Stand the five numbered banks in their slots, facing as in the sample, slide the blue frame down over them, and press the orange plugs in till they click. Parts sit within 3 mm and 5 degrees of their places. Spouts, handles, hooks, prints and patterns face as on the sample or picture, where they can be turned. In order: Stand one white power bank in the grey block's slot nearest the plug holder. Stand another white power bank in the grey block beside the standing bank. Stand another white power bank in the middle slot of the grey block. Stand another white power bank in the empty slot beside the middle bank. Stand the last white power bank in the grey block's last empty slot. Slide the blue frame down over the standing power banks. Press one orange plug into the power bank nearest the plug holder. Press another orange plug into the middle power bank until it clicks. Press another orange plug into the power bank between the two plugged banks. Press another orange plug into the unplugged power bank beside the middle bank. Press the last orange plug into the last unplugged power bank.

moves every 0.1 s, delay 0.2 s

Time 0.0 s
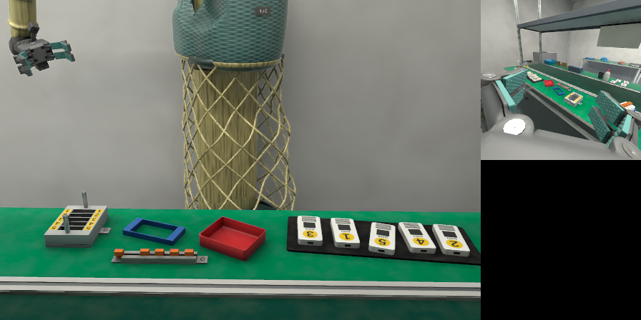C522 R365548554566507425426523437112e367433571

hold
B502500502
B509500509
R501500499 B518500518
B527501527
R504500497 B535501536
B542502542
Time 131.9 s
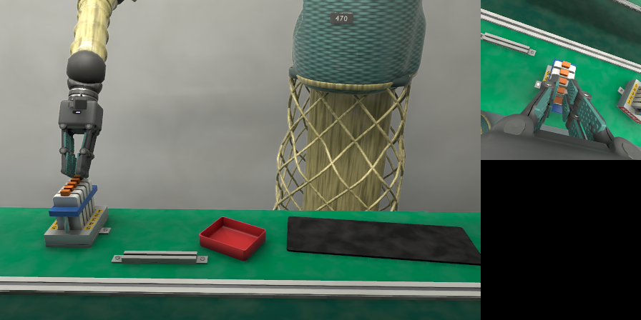C522 R412593462500582442400499499017e397501607

hold
R500502500500500500511
R500501500
hold
hold
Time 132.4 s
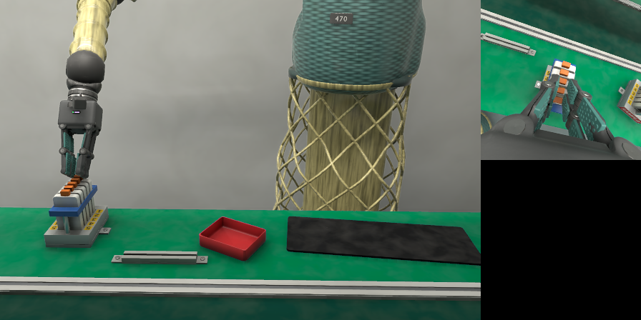C522 R412594462500582443400500499028e397501607

hold
hold
R501492500
R501482501500500500540
R501467506500500500540
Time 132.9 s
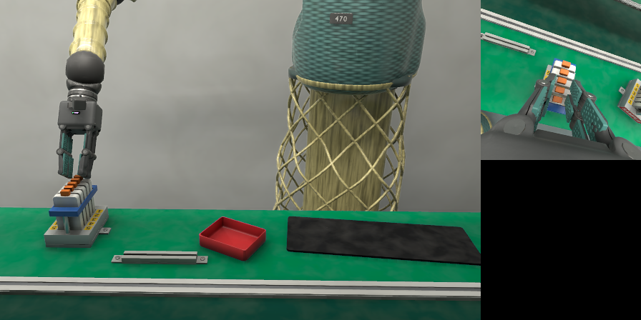C522 R412591462500582443400500499028e397500607

R502456511500500500540
R502452516500500500540
R501457517500500499540
R500469513501500499529
R500482508
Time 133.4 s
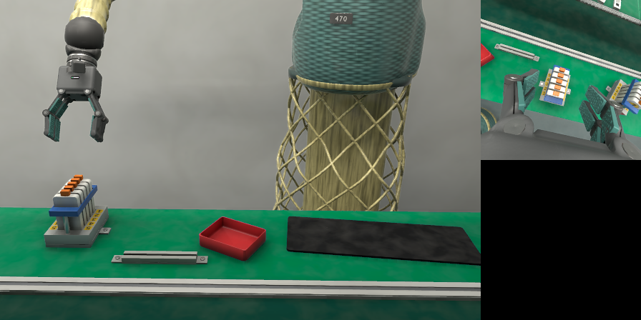C522 R412570469500582442400500500104e397494619

R501492503500499500500
R501497501
hold
hold
hold
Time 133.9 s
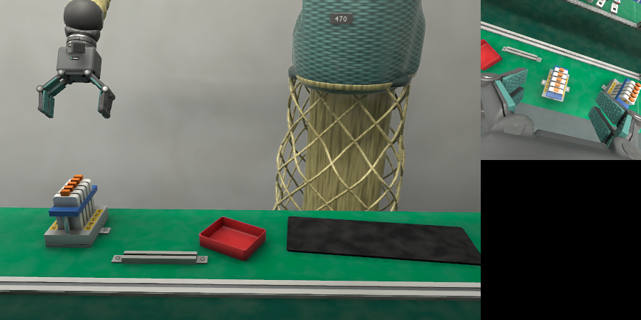C522 R412565471501582443400500499112e398493622

hold
hold
hold
hold
hold
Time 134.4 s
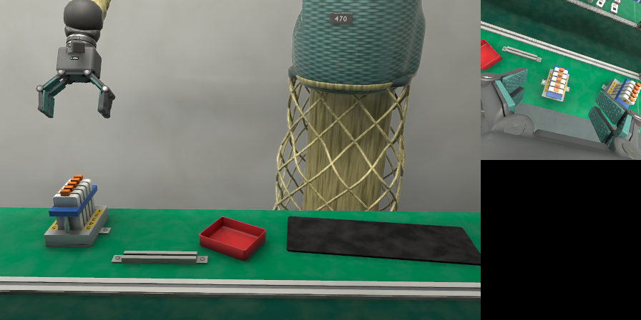C522 R412566471501582443400500499112e398493622

hold
hold
hold
hold
hold
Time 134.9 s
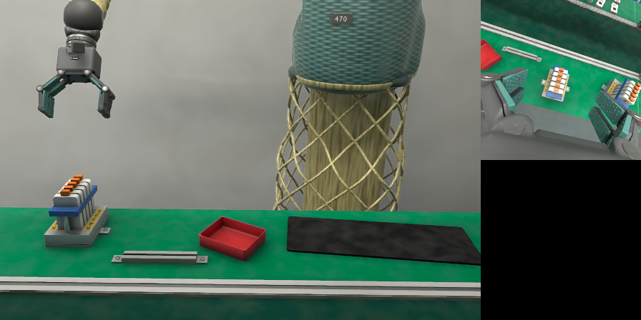C522 R412566471501582443400500499112e398493622

done
